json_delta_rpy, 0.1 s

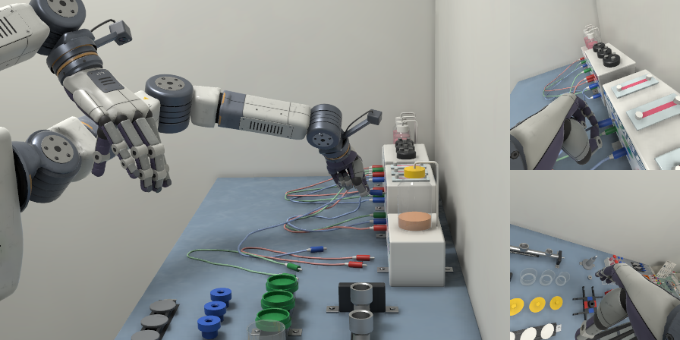R 443 76 345, 0 0 -100, 100 0 0, 96, tips 15 -12 123, 21 106 124, 4 106 125, -13 107 122, -28 104 102. L 296 892 82, 33 18 -93, 55 -83 4, 0, tips 16 -38 106, 19 -52 108, 7 -45 63, -10 -43 56, -22 -42 51. Base. Camera 1240 -639 614, -61 75 -25, 78 62 -5

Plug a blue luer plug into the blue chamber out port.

{"left": {"position": {"x": 3.6, "y": -0.2, "z": -0.5}}}
